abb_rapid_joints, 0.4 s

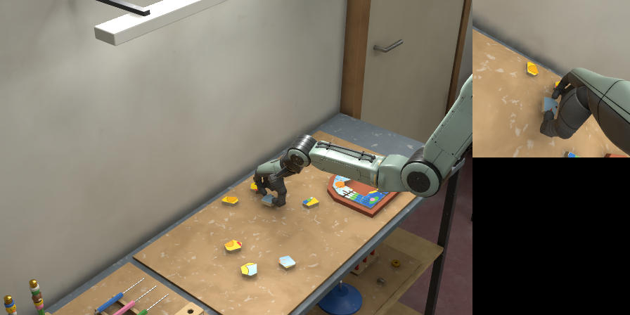R joints -8 15 72 -16 -53 26, 682 57 29, 0 0 -100, 97 -23 0, 19, tips 22 29 129, 23 82 131, 8 52 82, -13 48 73. Torso joints 778. Base. Camera -359 1302 1227, 58 -61 -54, -74 -68 -2
MoveAbsJ [-7.9,15.1,72.5,-15.6,-53.3,26.4], vmax, fine, tool0;
g_MoveTo 18.9;
Set_thumb [22.4,29.0,128.9];
Set_index [22.7,82.2,130.8];
Set_middle [8.1,51.9,82.2];
Set_ring [-13.2,48.4,73.2];
Set_torso [778.3];
Set_base [0.0,0.0,0.0];

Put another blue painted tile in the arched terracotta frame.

MoveAbsJ [-4.7,11.6,81.7,-18.8,-60.7,32.1], vmax, fine, tool0;
g_MoveTo 4.2;
Set_thumb [22.4,34.8,126.8];
Set_index [23.7,75.2,128.4];
Set_middle [8.1,52.1,76.9];
Set_ring [-13.2,49.6,69.2];
